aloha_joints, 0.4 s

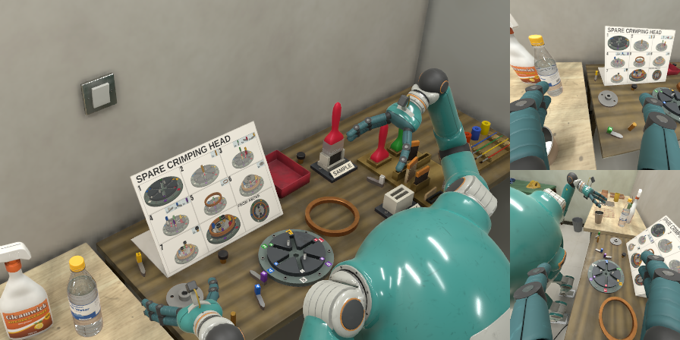R joints 68 62 25 130 132 -88 76, 308 -145 1122, -4 89 -45, 98 12 15, 126, tips 0 -75 146, 12 74 147, -12 74 147. L joints 0 42 90 140 -77 84 -93, 308 451 1027, 90 -22 -38, -22 -97 3, 126, tips 0 75 145, 12 -74 147, -12 -74 147. Torso joints 363. Base. Camera -540 1009 2172, 58 -52 -63, -66 -75 2
[-0.007, 0.730, 1.577, 2.442, -1.349, 1.473, -1.621, 1.00, 0.000, 0.075, 0.145, 0.012, -0.074, 0.147, -0.012, -0.074, 0.147, 1.183, 1.074, 0.430, 2.272, 2.301, -1.539, 1.333, 1.00, 0.000, -0.075, 0.146, 0.012, 0.074, 0.147, -0.012, 0.074, 0.147, 0.363, 0.000, 0.000, 0.000]

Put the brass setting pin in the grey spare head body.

[-0.007, 0.731, 1.578, 2.446, -1.349, 1.473, -1.618, 1.00, 0.000, 0.075, 0.145, 0.012, -0.074, 0.147, -0.012, -0.074, 0.147, 1.180, 1.074, 0.434, 2.270, 2.303, -1.542, 1.331, 1.00, 0.000, -0.075, 0.146, 0.012, 0.074, 0.147, -0.012, 0.074, 0.147, 0.363, 0.007, 0.040, -0.060]
